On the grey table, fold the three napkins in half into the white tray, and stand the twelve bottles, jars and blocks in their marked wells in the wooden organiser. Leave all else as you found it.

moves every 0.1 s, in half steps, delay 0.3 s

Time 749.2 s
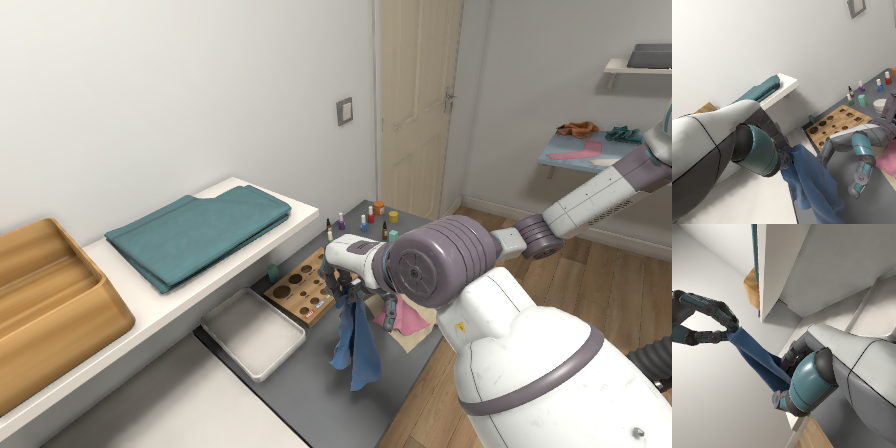C534 R505641357505503400400499495036t521530653i530586655m506586655e638661442 L494606348481597518569526433000t521447653i530430656m506433654e580611236

hold
R496500500t500502501i500497500m500497500
R494500501t500501500i500499500m500498499
R493500500t500507499i500495499m500497499
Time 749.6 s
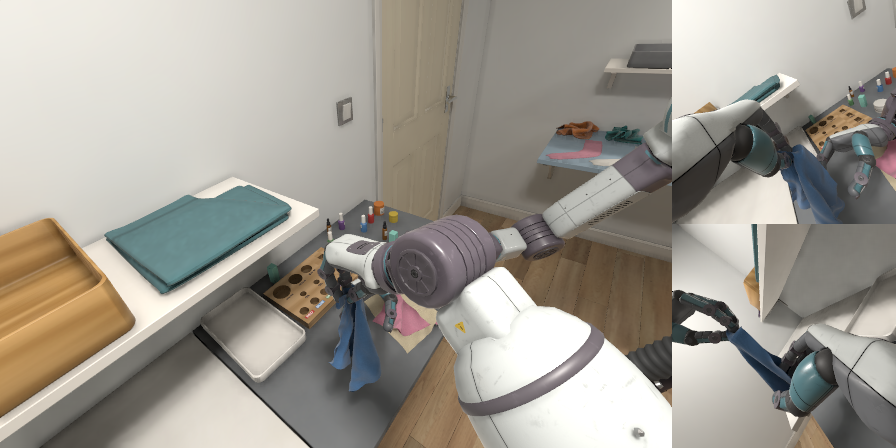C534 R505641357505503400400499495036t521530653i530586655m506586655e638661442 L495606348481597518569526433000t521447653i530430656m506433654e580611236

R493500500t500502500i500498500m500497500
R493500500t500503500i500496500m500496500
R493500500t500503501i500497501m500496501
R493500500i500496500m500495500
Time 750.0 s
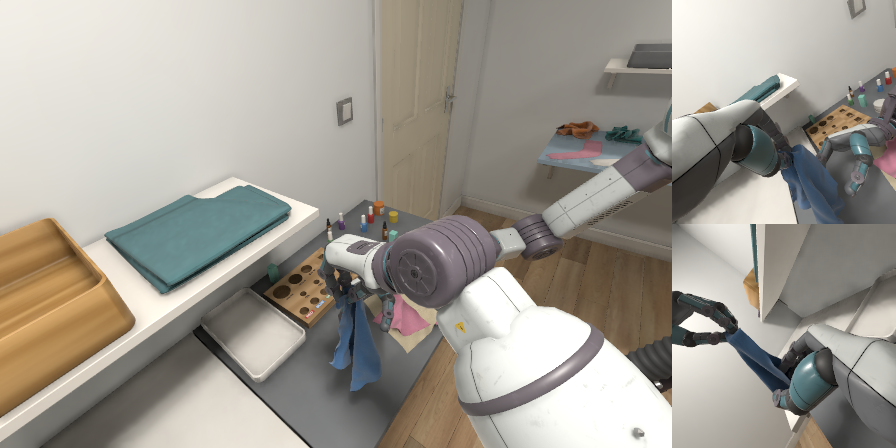C534 R504641357505503400400499495028t522534653i530582654m506583654e637660441 L495606348481597518569526433000t521447653i530430656m506433654e580611236

R493498500t500504500i500495500m500495500
R493500500t500505500i500494500m500494500
R493500500t500505500i500495500m500495500
Rt500504500i500496500m500496500
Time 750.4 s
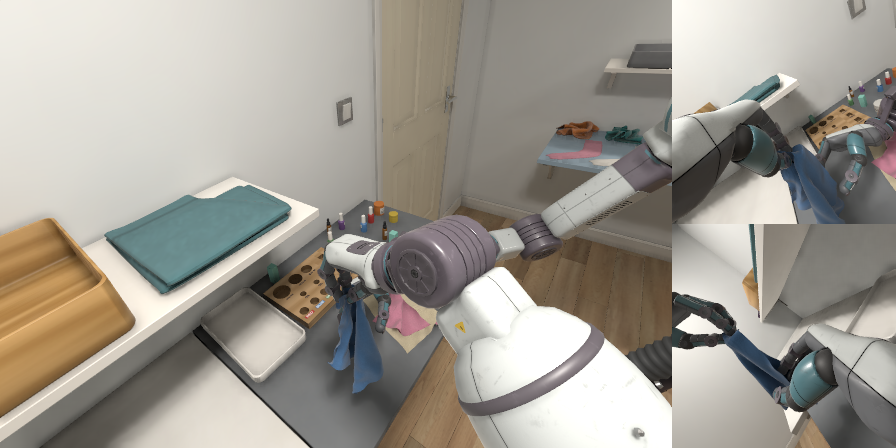C534 R502641357505503400400499495019t522537653i530578655m506577654e635660440 L495606348481597518569526433000t521447653i530430656m506433654e580611236

R498500501t500501500m500499500
Rt500506498i500495499m500498499
Rt499503500i500497500m500497500
Rt499504500i500495500m500495500
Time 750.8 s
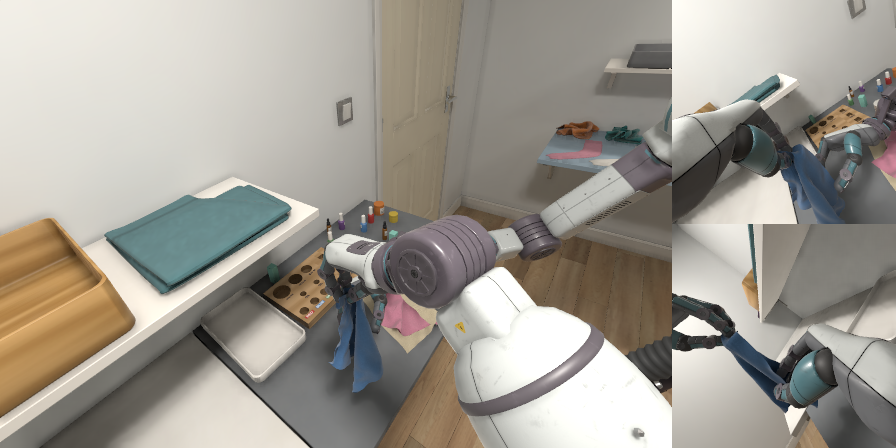C534 R502641357505503400400499495009t522542653i530572655m506572655e634660440 L494606348481597518569526433000t521447653i530430656m506433654e580611236

Ri500496500
Rt500504500i500494500m500495500
Rt500504500i500495500m500495500
Rt500505500i500494499m500495500
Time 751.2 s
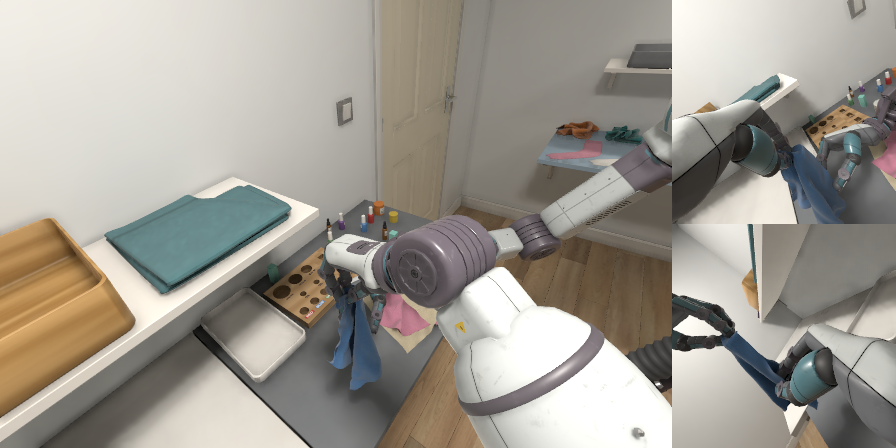C534 R502641357505503400400499495000t521547653i530567655m506568655e635660440 L495606348481597518569526433000t521447653i530430656m506433654e580611236

Rt500506500m500496500
Rt501504500m500499500
Rt501510497i499491497m500497498
Rt502516494i499487495m500494497
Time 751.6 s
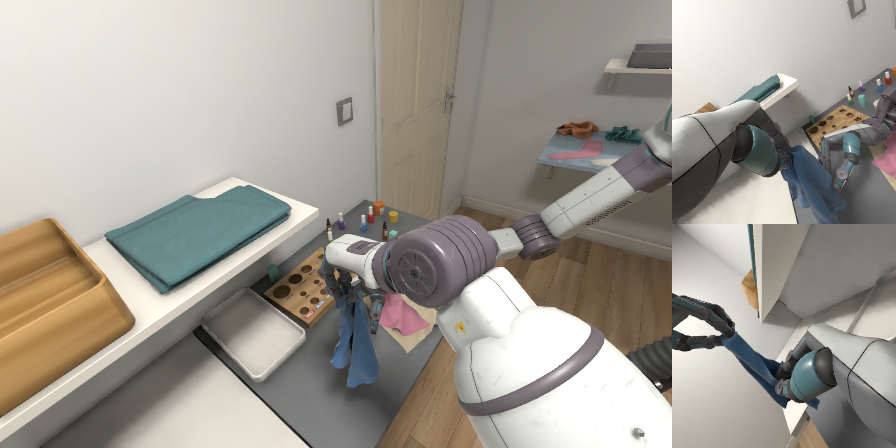C534 R502641357505503400400499495000t521548654i530565656m506562655e635660440 L495606348481597518569526433000t521447653i530430656m506433654e580611236

Rt502520492i499485494m500493496
hold
Rt502519493m501495498
hold
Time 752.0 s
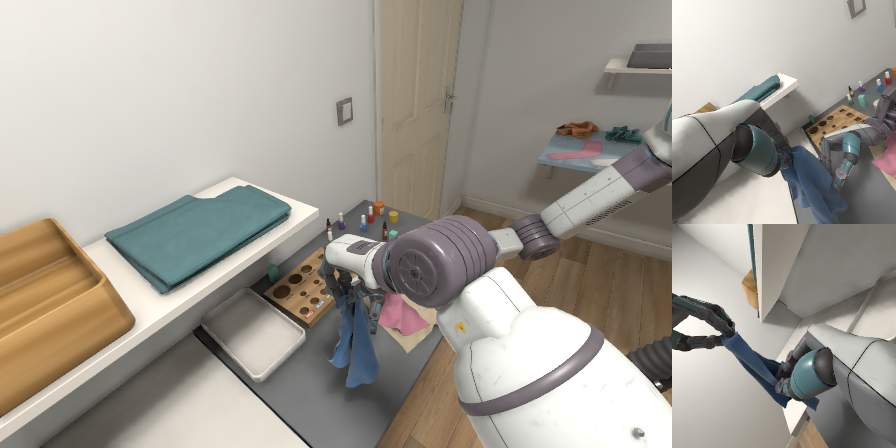C534 R502641357505503400400499495000t521549654i530563655m505560654e635660440 L495606348481597518569526433000t521447653i530430656m506433654e580611236

hold
hold
hold
hold
hold
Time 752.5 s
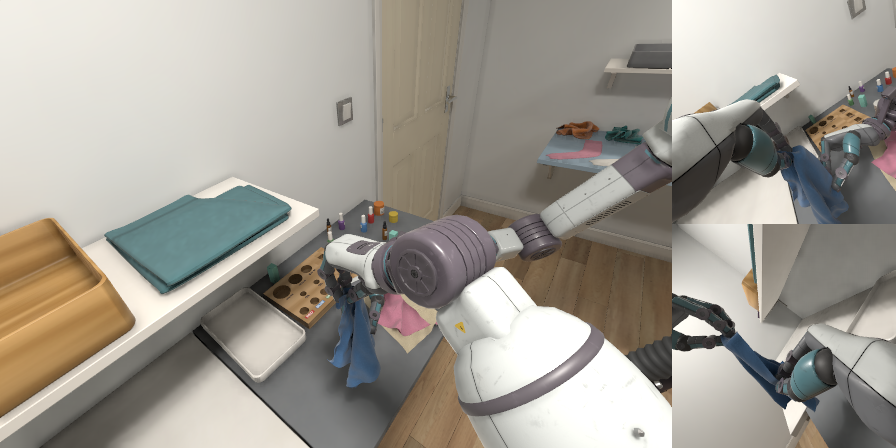C534 R502641357505503400400499495000t521549654i530562655m506560654e635660440 L495606348481597518569526433000t521447653i530430656m506433654e580611236

hold
R498496504506498501500 L501502494502500496500
R496492509511498503500 L504502491506498494500
R495486515517496504500 L503504486508498490500
R496484517521494503500 L504506483510498486500
R493478516524494504500 L505508481511498484500
R492480517526494505500 L505510481513498483500
